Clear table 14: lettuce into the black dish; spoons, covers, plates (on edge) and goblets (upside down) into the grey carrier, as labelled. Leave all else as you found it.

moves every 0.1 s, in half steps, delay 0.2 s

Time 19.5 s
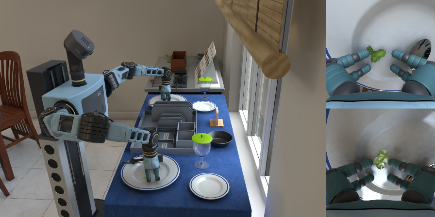C525 R479706511500600500483500599026t519479609i519521609m481521609r481479609e437612461 L495705727494600499517500401039t519528612i519472612m481472613r481529613e438632684

Rt500500501i500499501m500499501r500501501 Lt500501500i500499500r500499499
Rt500505500i500495500m500495500r500505500 Lt500498497i500503497m500503497r500497497
hold
R497504500t500505500i500495500m500495500r500505500 Lt500497498i500503498
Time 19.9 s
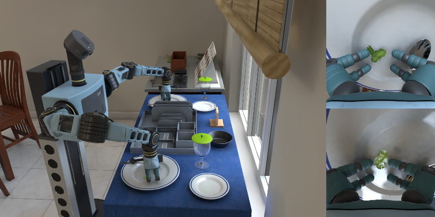C525 R479706511500600500483500599025t519479609i519521609m481521609r481479609e437612461 L495705727494600499516500401039t519528612i519472612m481472613r481528613e438632684

Rt500505500i500495500m500495500r500505500 Lt500495499i500504499m500503498r500497498
Rt500503500i500495500m500495500r500505500 Lt500495500i500505500m500504499r500496499
Rt500499500m500495500r500505500 Lt500495500i500505500
Ri500496500m500495500r500505500 Lt500501500i500505500m500505499r500496499
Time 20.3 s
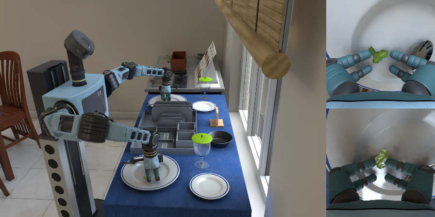C525 R479706511500600500483500599013t519485609i519515608m481515609r481485609e437612461 L494706727493600499516500401029t519522609i519477609m481475610r481525610e438632684

Ri500495500m500495500r500505500 Lt500501500m500505500r500495500
Rm500495501r500505501 Li500505500m500505500r500495500
Ri500501500m500495500r500505500 Li500505500m500505500r500495500
Ri500499500m500500499r500500499 L498500497i500505500m500505500r500495500
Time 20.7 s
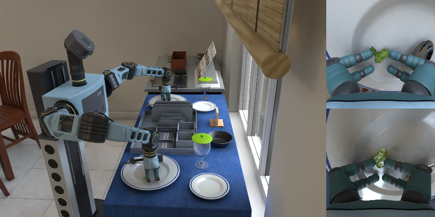C525 R479706511500600500483500599013t519484608i519513609m481510609r481490609e437612461 L494706727493600499517500401027t519522609i519479609m481480609r481521609e438632684

Rt500502500i500497499m500499498r500501498 Li500505500m500505500r500495500
Rt500502499i500496498m500498497r500502497 Li500501499m500505500r500495500
Lt500499500m500505500r500495500
Lm500505500r500495500
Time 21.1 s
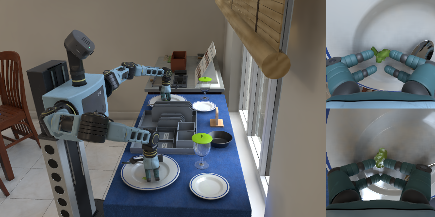C525 R479706511500600500483500599013t519484608i519513609m481507608r481493608e437612461 L494706727493600499517500401026t519523609i519481610m481486609r481514609e437632684

Ri500496498 Lm500505500r500495500
Li500501500m500505500r500495500
Lm500505500r500495500
Lt500498499i500503498m500501498r500499498
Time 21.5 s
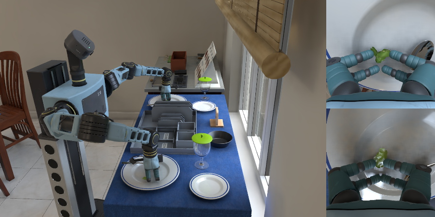C525 R479706511500600500483500599012t519484607i519512608m481507607r481493607e437612461 L494706727493600499517500401027t519523609i519480609m481492609r481509609e438632684

Lt500497498i500505497m500502497r500498497
R499500498 L497498500
R499496498 L497496500t500496499m500503498r500497498
R499482498 L499488498i500505498
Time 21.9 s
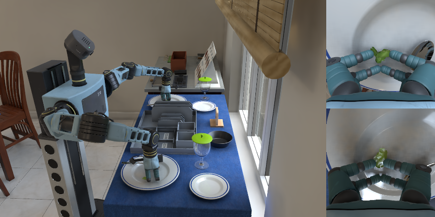C525 R479706511500600500483500599011t519484607i519512608m481507607r481493607e437612461 L494706727493600499517500401026t519522609i519480609m481494608r481507608e438632684

R499462498 L498478497
R497434500 L496460498
R497410500e475456493 L496442498
R496394498e470450492 L497436500
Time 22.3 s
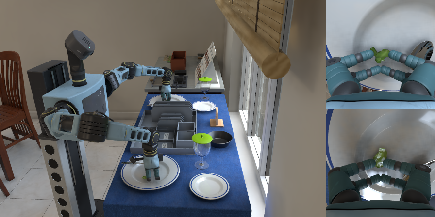C525 R479703511500600500483500599011t519484608i519512608m481507607r481493607e435609460 L495704727493600499517500401025t519521609i519480610m481494608r481507608e436632685

R497388500e469448495 L497442500
R497400500 L496458498
R497422500
R497450500
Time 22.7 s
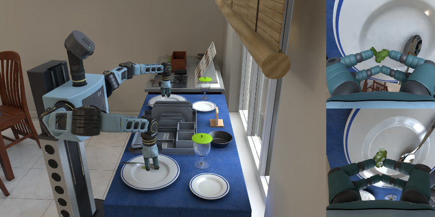C525 R479687511501600500483500599011t519484608i519512608m481507607r481493607e430602459 L494695727493600499517500401025t519521609i519479610m481494608r481507608e434632685

L499496498
hold
L499498498
hold
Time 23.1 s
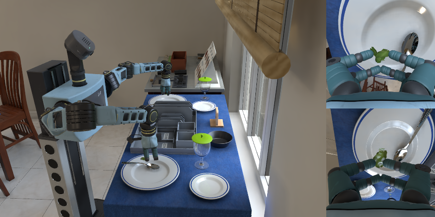C525 R479680512500600500483500599011t519484608i519512608m481507607r481493607e429599458 L494694727493600499517500401025t519521609i519479610m481494608r481507608e434632685

hold
L501484492500500497500
L506466481500502497500
L516432460501504494500
L523404442500504493500
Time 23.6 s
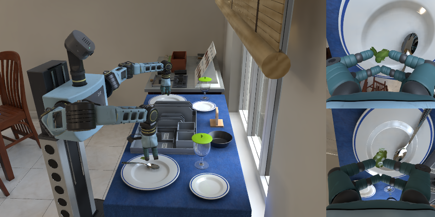C525 R479679512500600500483500599011t519484608i519512608m481507607r481493607e429599459 L495693726493600499517500401025t519521609i519479610m481494608r481507608e434632685

L533388422500506490500
L540390408500506490500
L549412389500506490500
L555436373500506490500
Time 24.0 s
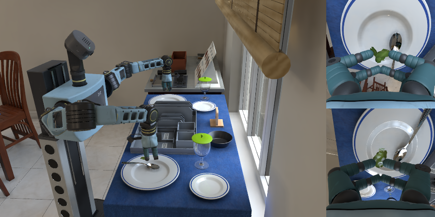C525 R479679511500600500483500599011t519484608i519512608m481507607r481493607e429599459 L498681719497600499515500401025t519521609i519479610m481494608r481507608e431632686

L562462358499506488500
L567480349499508488500
L570492343497508490500
L570498340497508490500
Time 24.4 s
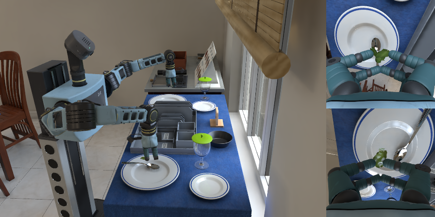C525 R479679511500600500483500599011t519484608i519512608m481507607r481493607e429599459 L508669699503600501511501401025t519521609i519479610m481494608r481507608e433630686

L571500337497508490500
L572500339498508487500
L571500337498506487500
L571500337498506487500
